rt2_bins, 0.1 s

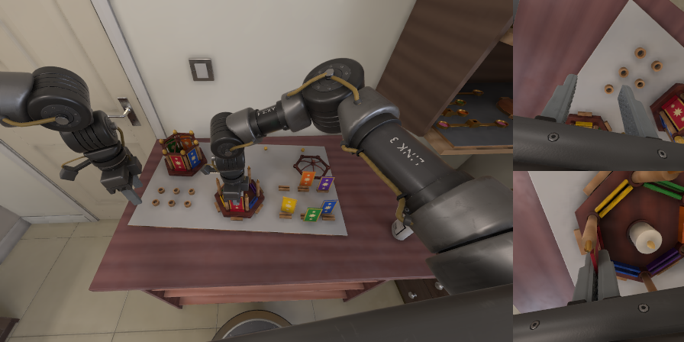R 506 2 89, 0 0 -100, 98 -19 0, 3. L 497 271 205, 0 0 -100, 98 19 0, 50. Base. Camera 127 -11 663, 65 -10 -75, -15 -99 0

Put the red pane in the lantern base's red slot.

0 128 128 128 128 128 128 219 128 128 128 128 128 128 139 128 128 128
